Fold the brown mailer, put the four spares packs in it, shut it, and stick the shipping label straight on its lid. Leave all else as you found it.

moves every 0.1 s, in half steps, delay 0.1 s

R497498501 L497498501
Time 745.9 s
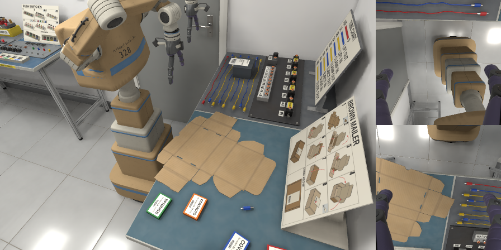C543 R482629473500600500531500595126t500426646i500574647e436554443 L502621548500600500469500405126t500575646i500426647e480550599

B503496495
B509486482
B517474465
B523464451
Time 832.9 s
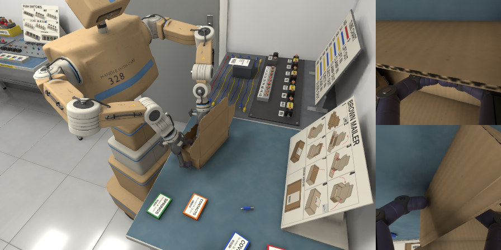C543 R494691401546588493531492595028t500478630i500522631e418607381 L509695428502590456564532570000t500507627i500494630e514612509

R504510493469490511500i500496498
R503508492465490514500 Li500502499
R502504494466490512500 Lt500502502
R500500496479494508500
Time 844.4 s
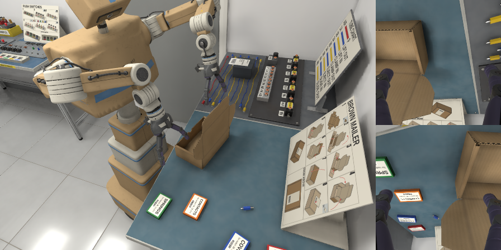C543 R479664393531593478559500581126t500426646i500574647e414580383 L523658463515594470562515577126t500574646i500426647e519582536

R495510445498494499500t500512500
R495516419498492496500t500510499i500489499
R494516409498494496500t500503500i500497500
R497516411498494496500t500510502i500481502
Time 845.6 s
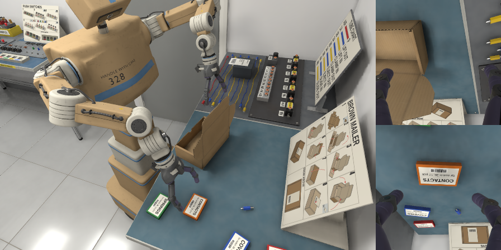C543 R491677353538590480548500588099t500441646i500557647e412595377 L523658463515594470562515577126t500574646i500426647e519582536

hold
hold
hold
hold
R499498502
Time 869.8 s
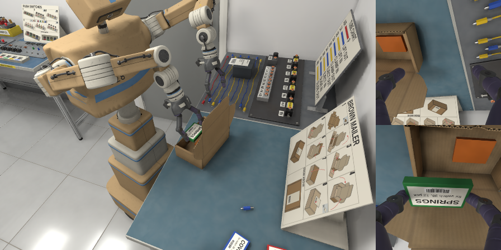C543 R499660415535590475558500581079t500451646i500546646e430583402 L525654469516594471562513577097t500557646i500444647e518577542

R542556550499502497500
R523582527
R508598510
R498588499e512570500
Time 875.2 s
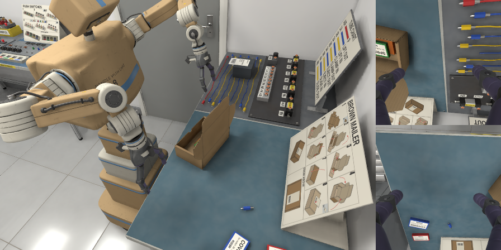C543 R467657360520598493535500594102t500441646i500559646e404579347 L516654483524594476539513591097t500557646i500444647e490577551

B502464564
B501470553
B501475544
B500484529
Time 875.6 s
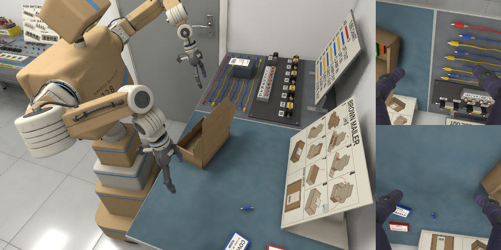C543 R484658361520598497516500599102t500441646i500559646e425579336 L509654491528594481521513597097t500557646i500444647e470577553

B500492514
hold
hold
hold
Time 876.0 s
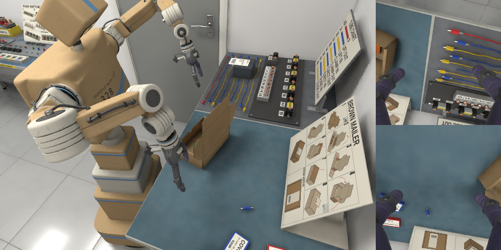C543 R488657362521598498511500599102t500441646i500559646e431578334 L506654493529594483515513598097t500557646i500444647e464577554

hold
R520510472498510496500
R543522444496522491500
R551530431496526488500
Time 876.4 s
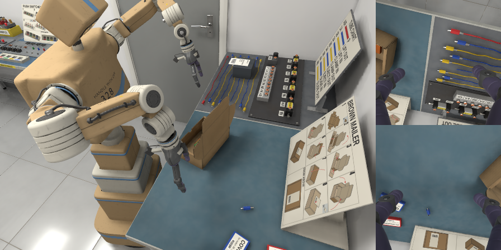C543 R490658360522598497513500599102t500441646i500559646e431579334 L506654493529594483515513598097t500557646i500444647e464577553

R549530430496528488500
R550526432494528487500
R551524431493526489500
R552522429493526489500
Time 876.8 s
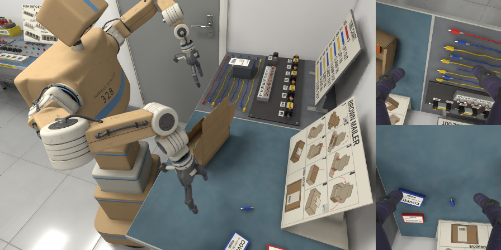C543 R502665345528596489533501594102t500441646i500559646e434585333 L506654493529594483515513598097t500557646i500444647e464577553

R553518432494526487500
R551516431494526487500
R551518431494526487500
R546528439493524489500
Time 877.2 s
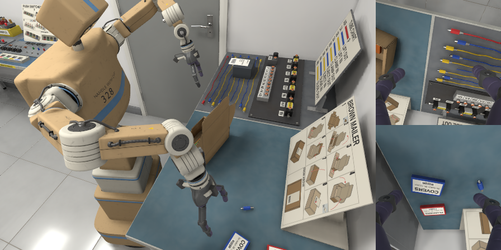C543 R514670329532593480551501586102t500441646i500559646e439590336 L506654493529594483515513598097t500557646i500444647e464577553

R538536451495520490500
R523524472497512493500
R505506492498504496500
hold
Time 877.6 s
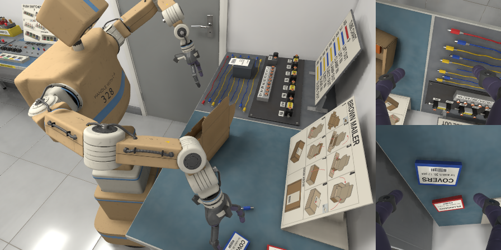C543 R522677318533590473562500578102t500441646i500559646e446598341 L506654493529594483515513598097t500557646i500444647e464577553

hold
R509532494
R515566488
R510566492
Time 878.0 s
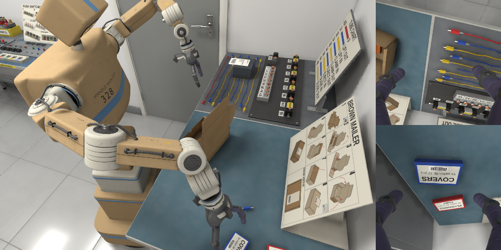C543 R523680317534590473563500578102t500441646i500559646e447600342 L506653493529594483515513598097t500557646i500444647e464577553

R501546498
R496532502
R496518502
hold
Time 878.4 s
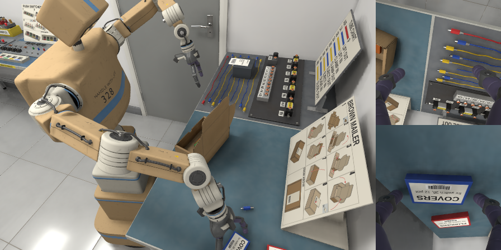C543 R525692316534590473563500578102t500441646i500559646e450608345 L506654493529594483515513598097t500557646i500444647e464577553

R496500502
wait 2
Rt500504500i500494500
hold
Rt500504500
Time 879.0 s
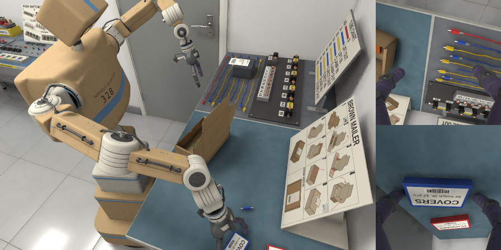C543 R525693316534590473562500578099t500442646i500557646e450609346 L506654493529594483515513598097t500557646i500444647e464577553

Rt500504500i500494500
Ri500493500
Rt500499500i500493501
Rt500498500i500493501
Ri500493501
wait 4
Rt500502500i500499500
Rt500509501i500490501
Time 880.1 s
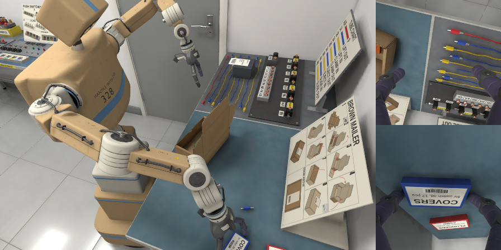C543 R525693316535590473562499578092t500442646i500551646e450609346 L506654493529594483515513598097t500557646i500444647e464577553

Rt500515501i500481500
Rt500518500i500474498
Rt500515499
Rt500516499i500477497
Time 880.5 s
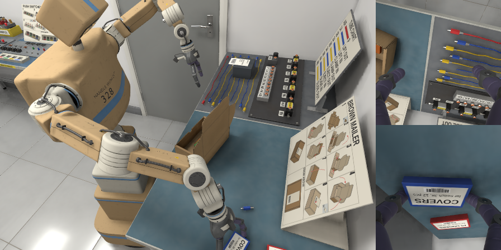C543 R525692316535590473562500578080t500449647i500546647e450609346 L506654493529594483515513598097t500557646i500444647e464577553

Rt500516499i500477497
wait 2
R493490500
R493476500
R496440502
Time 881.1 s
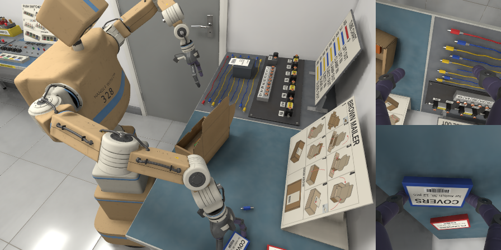C543 R525692316535590473562499578079t500450646i500546646e449609345 L506654493529594483515513598097t500557646i500444647e464577553

R495406504
R493392503
R490394508
R474406526
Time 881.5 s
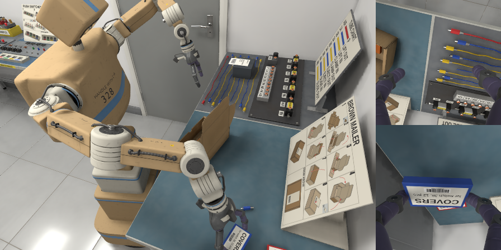C543 R525678316535590473562500578079t500450646i500546647e447599343 L506654493529594483515513598097t500557646i500444647e464577553

R455426545
R440456561e462460471
R430480574e463474472
R426494579e472486480
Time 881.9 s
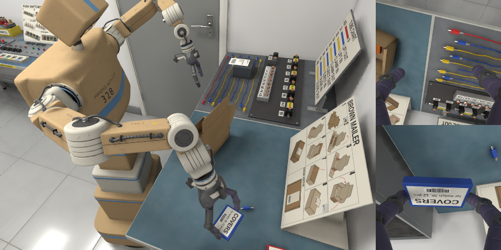C543 R517660325535589472562500578079t500450646i500546647e439588337 L506654493529594483515513598097t500557646i500444647e464577553

R425496581e479482489
R425494581502498501500e486472500
R425494581e491462511
R425496581e499456523
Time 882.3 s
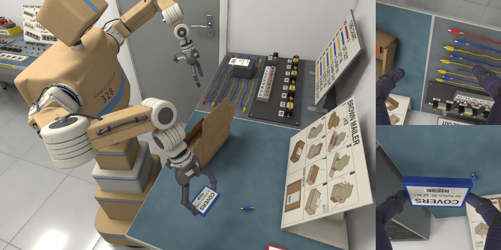C543 R501659341536589472562500579079t500450646i500546647e433583334 L506654493529594483515513598097t500557646i500444647e464577553

R425496581e506454532
R425498581e509450541
R425498581e514454549
R426496579e520460555
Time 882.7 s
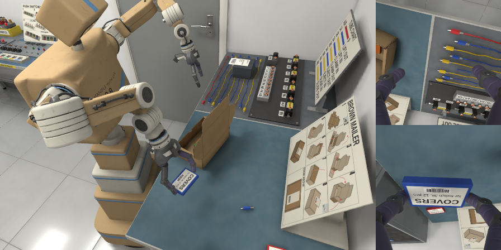C543 R486659358536589473561499579079t500450646i500546647e433573340 L506654493529594483515513598097t500557646i500444647e464577553

R430496581e521452572
R450498589501498503500e528456591
R479498596e535474598
R519500593e540496587
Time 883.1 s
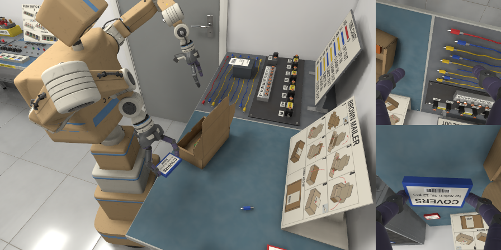C543 R473658376536589473561499579079t500450646i500546647e437563355 L506654493529594483515513598097t500557646i500444647e464577553

R550502586e539510577
R562504582e537518573
R566502579e532522573
R566500579e527524574
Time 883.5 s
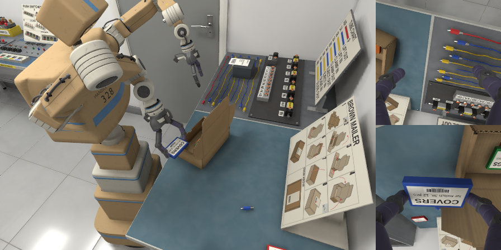C543 R482659395535590473561500579079t500450646i500546647e445563374 L506654493529594483515513598097t500557646i500444647e464577553

R567500581501498498500e523526576
R566502579e521532579
R565508577501498498500
R555534563
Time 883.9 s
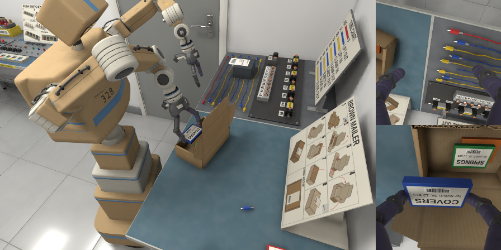C543 R496660413534590473561501579079t500450646i500546647e450569391 L506654493529594483515513598097t500557646i500444647e464577553

R544562549
R523584527
R507592507e528582508
R498572499
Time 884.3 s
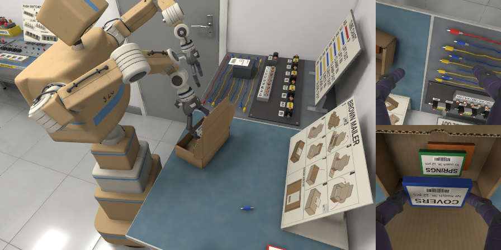C543 R506672424534590473561501579079t500450646i500546647e455582404 L506654494529594483515513598097t500557646i500444647e464577553

R498548496501498498500
R497528498
R497516498
R497508498
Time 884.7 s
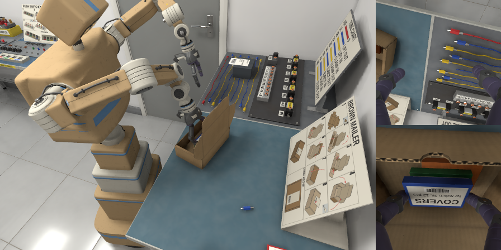C543 R506684424535590474560500580079t500450646i500546647e458592404 L506654493529594483515513598097t500557646i500444647e464577553

R497502498
hold
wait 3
R498498496
R497498493
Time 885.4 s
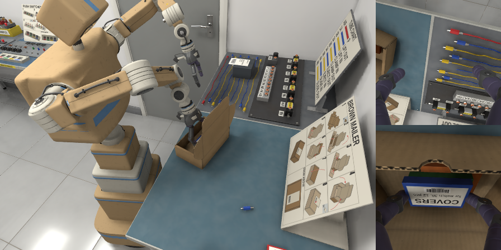C543 R506686424535590474560500580079t500450646i500546646e458593404 L506654494529594483515513598097t500557646i500444647e464577553

hold
R496498495
hold
hold
Rt500512499i500481498
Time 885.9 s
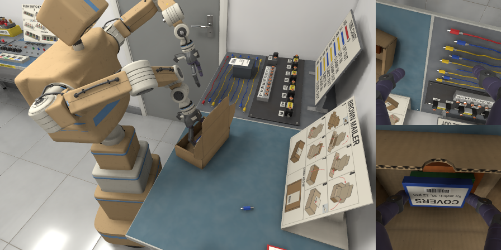C543 R506686423535590474560500580080t500450646i500546646e458592404 L506654494529594483515513598097t500557646i500444647e464577553

Rt500505500i500493500
Rt500499500i500501500
Rt500497500i500503500
Rt500495500i500504500
Rt500489500i500512500
Rt500493500
Rt500497500i500507500
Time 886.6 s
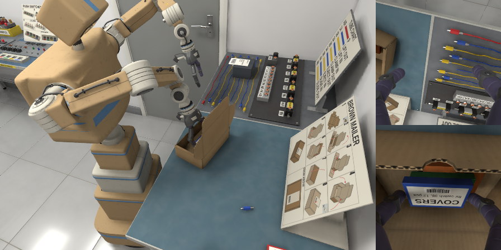C543 R506686423535590474560500580093t500443646i500552647e458592404 L506654494529594483515513598097t500557646i500444647e464577553

Rt500501500
hold
hold
R498498499e505518496
Re509528486
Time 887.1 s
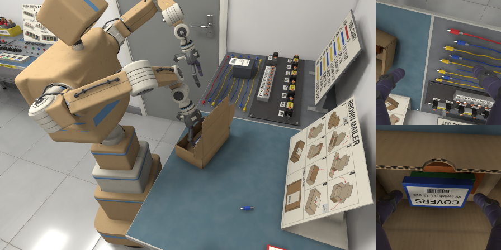C543 R506686423535590474560500580102t500440646i500559647e458592404 L506654494529594483515513598097t500557646i500444647e464577553

Re509532482
R497488498e506520487
R497448498e496472495
R491412492500498500500e484422495
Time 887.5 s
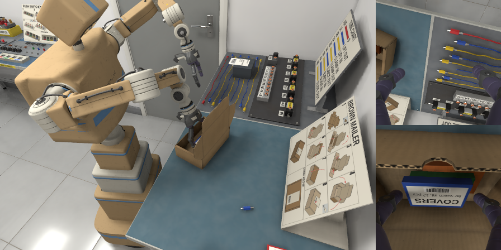C543 R506685423535590474560500580102t500440646i500559647e460597400 L506654493529594483515513598097t500557646i500444647e464577553

R473410471501492503500e477402469
R453430447501488506500e476410437
R437458427504484509500e477432412
R429482417504482512500e478454396
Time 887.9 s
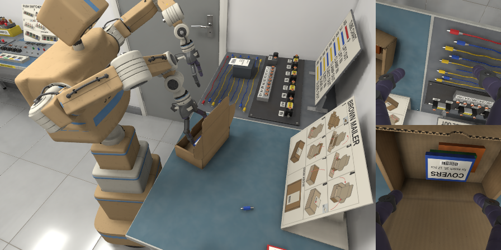C543 R501668418536590476555500583102t500440646i500559647e455579393 L506654494529594483515513598097t500557646i500444647e464577553

R424492414502480511500
R425492417502480511500
R425490417502480511500
R427486418504480512500
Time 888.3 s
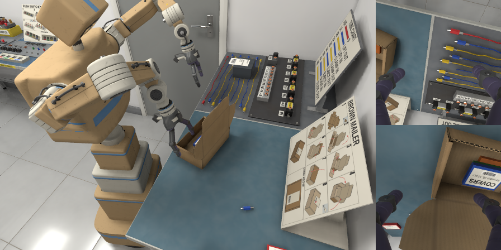C543 R486665400532593484542501591102t500440646i500559647e450571369 L506654493529594483515513598097t500557646i500444647e464577553

R428482416504480512500
R427480418502480511500e423496397
R427478418502480511500
R429478422502482511500
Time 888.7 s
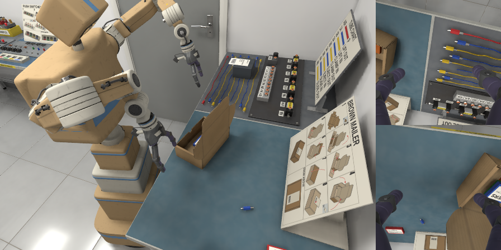C543 R471662383528596491527501596102t500440646i500559647e435569345 L506654493529594483515513598097t500557646i500444647e464577553

R439482435501484510500
R451486447501486510500e422496458
R455486455501488510500e415454491
R469488471501492506500e437448510 L498498503
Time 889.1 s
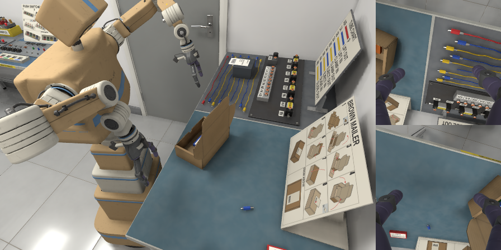C543 R458659368523597497515500599102t500440646i500559647e416571329 L506654493529594483515513598097t500557646i500444647e464577553

R484492488e472472511
hold
hold
hold
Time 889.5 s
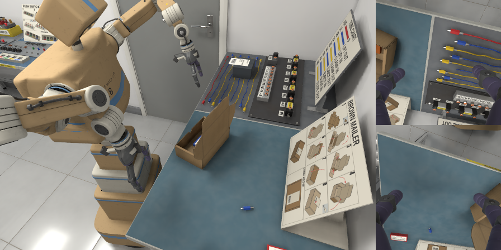C543 R454657364521598498511500599102t500440646i500559647e407565330 L506654493529594483515513598097t500557646i500444647e464577553

hold
hold
hold
L497498501
